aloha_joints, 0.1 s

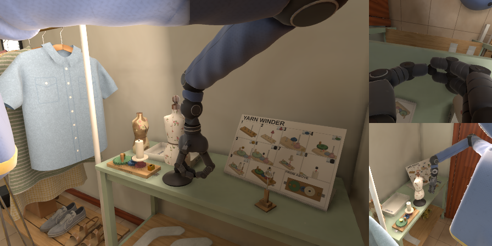R joints 95 48 -115 118 -68 -10 48, 657 -263 89, 7 0 -100, -33 94 -2, 4, tips 0 -16 158, 15 9 159, -15 14 160. Torso joints 773. Base. Camera 130 -736 469, 69 69 -24, 70 -71 -1
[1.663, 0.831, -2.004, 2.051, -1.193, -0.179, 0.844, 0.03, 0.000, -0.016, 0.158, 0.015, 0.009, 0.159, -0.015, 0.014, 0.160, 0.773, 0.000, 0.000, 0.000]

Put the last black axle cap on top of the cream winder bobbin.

[1.698, 0.766, -1.998, 2.126, -1.208, -0.188, 0.974, 0.00, 0.000, -0.013, 0.157, 0.015, 0.007, 0.158, -0.015, 0.010, 0.158, 0.766, 0.000, 0.000, 0.000]
